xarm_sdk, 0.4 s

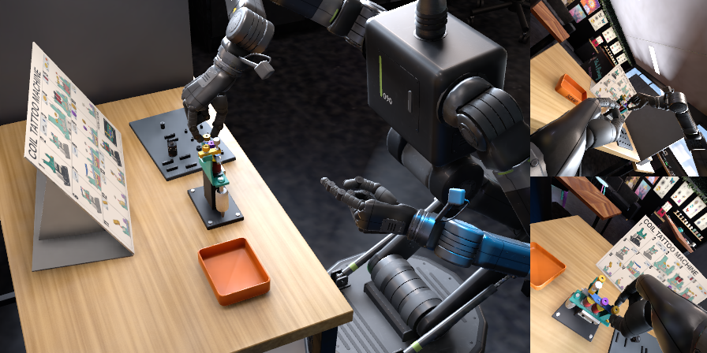R 540 -26 1016, 0 -1 -100, 100 2 0, 6, tips 14 32 124, 16 62 125, 7 45 63, -10 42 56, -22 42 51. L 334 199 997, 0 -99 13, -100 0 -2, 0, tips 33 -78 95, 29 -110 121, 6 -40 64, -10 -38 59, -22 -38 54. Base. Camera 916 1040 1798, -34 -71 -62, -90 43 0
right.set_servo_cartesian([540.2, -26.1, 1016.1, -179.8, 0.3, 91.1])
right.set_gripper_position(54)
right.move_thumb(14.4, 32.1, 124.1)
right.move_index(15.7, 61.7, 125.2)
right.move_middle(6.5, 44.7, 63.0)
right.move_ring(-9.7, 42.2, 56.2)
right.move_little(-22.0, 42.0, 50.8)
left.set_servo_cartesian([334.4, 198.5, 996.6, -6.9, -82.2, 96.9])
left.set_gripper_position(0)
left.move_thumb(33.0, -77.7, 94.5)
left.move_index(28.7, -109.9, 121.4)
left.move_middle(5.6, -39.9, 64.4)
left.move_ring(-9.7, -37.8, 58.9)
left.move_little(-22.2, -37.6, 54.4)
base.move(0.0, 0.0, 0.0)

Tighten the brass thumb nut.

right.set_servo_cartesian([540.4, -25.3, 1017.3, -180.2, 0.0, 129.7])
right.set_gripper_position(62)
right.move_thumb(14.5, 32.0, 124.1)
right.move_index(15.8, 61.6, 125.5)
right.move_middle(6.5, 44.7, 64.9)
right.move_ring(-9.7, 41.2, 58.2)
right.move_little(-21.4, 41.2, 51.3)
left.set_servo_cartesian([334.7, 198.8, 996.4, -6.2, -82.2, 96.3])
left.move_thumb(33.0, -77.6, 95.1)
left.move_index(28.3, -109.8, 121.4)
left.move_middle(5.6, -40.0, 64.3)
left.move_ring(-9.7, -37.1, 58.9)
left.move_little(-22.0, -38.0, 54.1)
base.move(0.1, -0.1, 0.0)
